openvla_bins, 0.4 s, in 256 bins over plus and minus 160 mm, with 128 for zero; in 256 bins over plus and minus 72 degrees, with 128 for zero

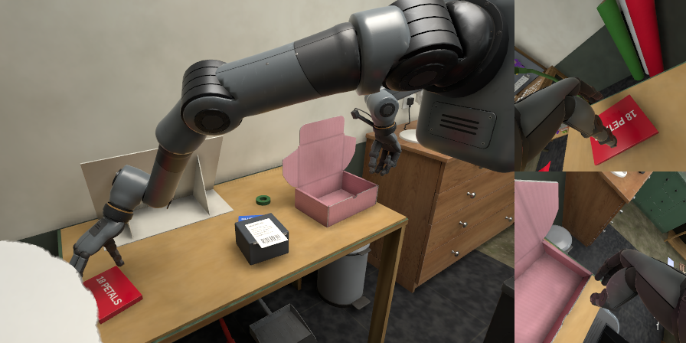R 389 -6 1037, -25 94 22, 80 7 60, 26, tips 16 26 124, 25 68 125, 6 68 125, -13 41 66. L -370 231 750, 1 92 40, 70 -29 65, 80, tips 17 -1 126, 28 -95 127, 6 -100 125, -17 -99 121. Base. Camera 592, -3 -91 -41

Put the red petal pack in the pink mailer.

128 128 128 128 128 128 67 128 128 128 128 128 128 128 128 128 128 128 128 128 128 128 128 128 128 218 129 123 129 128 129 128 128 130 128 128 129 128 128 128 128
